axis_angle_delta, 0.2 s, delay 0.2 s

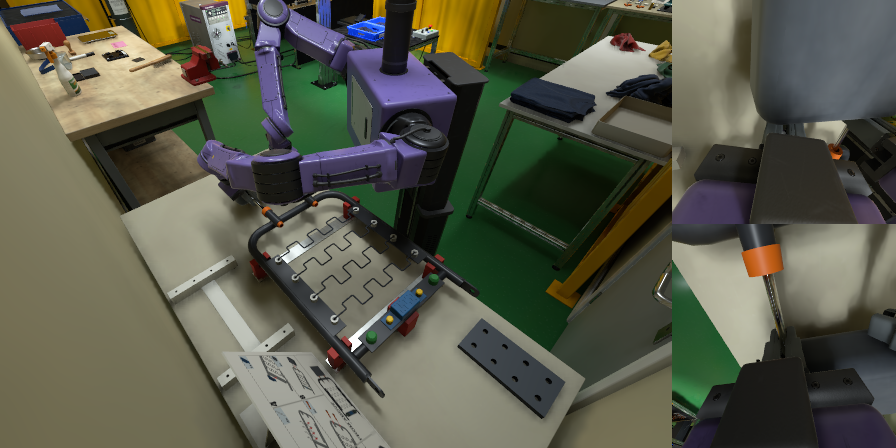R 355 -100 78, 2 -4 -100, 87 50 0, 10. L 466 -38 78, -27 -20 -94, -82 -46 34, 9. Base. Camera 345 754 750, -13 -68 -73, -98 20 -2

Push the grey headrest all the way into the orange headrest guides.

right position: -1.2 2.2 0.1; rotation: -0.89 -0.26 0.38 0.3; gripper: 0.0
left position: -1.3 2.1 0.1; rotation: -0.82 -0.57 0.07 0.4; gripper: 0.0
base: 0.0 0.0 0.0
